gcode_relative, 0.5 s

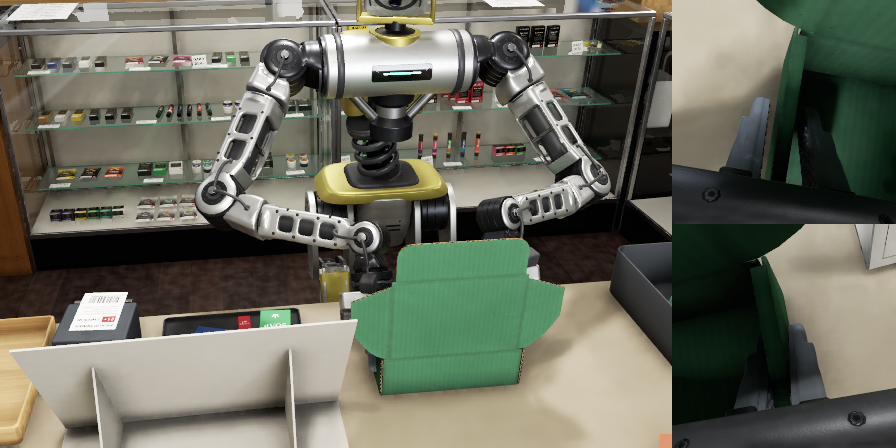R 515 -119 31, 55 -1 -83, -3 -100 0, 9. L 509 106 54, 55 -2 -84, -6 -100 -2, 23. Base. Camera 1477 -344 818, -87 14 -47, 15 99 0

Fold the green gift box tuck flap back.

T1 G91 G1 X0.0 Y0.0 Z0.0 A0.0 B0.0 C0.0 S0.0
T2 G91 G1 X-18.0 Y12.6 Z67.6 A-0.6 B0.3 C-12.0 S62.3
